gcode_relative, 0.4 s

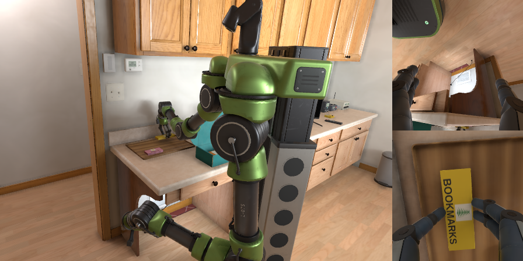R 342 -873 814, -18 -8 -98, -60 80 5, 42, tips 0 -28 144, 12 31 147, -12 32 145. L 380 -58 687, -10 -57 -82, 98 -18 0, 126, tips 0 75 145, 12 -74 147, -12 -74 147. Base. Camera 223 775 1413, -6 -95 -32, -100 4 5

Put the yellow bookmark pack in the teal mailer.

T1 G91 G1 X-26.3 Y101.6 Z15.1 A4.2 B1.9 C-2.3 S27.5
